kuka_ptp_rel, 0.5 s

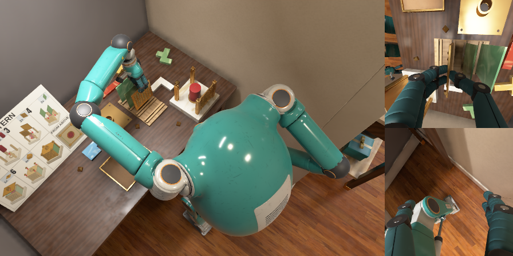R joints -52 12 -14 124 -4 -26 134, 36 -259 577, 40 -1 -91, -54 -81 -23, 126, tips 0 -75 146, 12 74 147, -12 74 147. L joints 119 43 -81 82 -67 92 73, 497 34 964, -19 -4 -98, 97 16 -19, 0, tips 0 7 145, 12 -8 146, -12 -8 146. Torso joints 419. Base. Camera -144 363 2012, 30 -31 -90, -68 -74 3

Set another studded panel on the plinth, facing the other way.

R: PTP_REL {A1 0.01, A2 -0.04, A3 -0.01, A4 0.04, A5 -0.03, A6 -0.07, A7 -0.02}
L: PTP_REL {A1 7.41, A2 -1.01, A3 3.44, A4 -6.34, A5 4.88, A6 8.74, A7 -0.30}
